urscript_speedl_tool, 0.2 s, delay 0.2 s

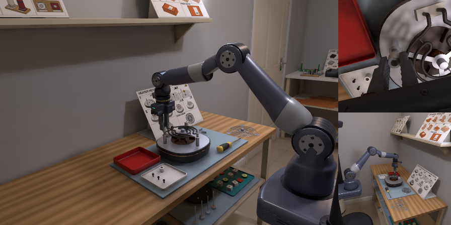R -44 414 1047, -1 100 1, 70 0 71, 19. Base. Camera 571, -2 31 95, 100 5 0

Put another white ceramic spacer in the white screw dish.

speedl(in_tool([-0.101, -0.093, 0.034, 0.00, 0.00, 0.00]), a=5)
rq_move(255)
set_base([0.000, 0.000, 0.00])
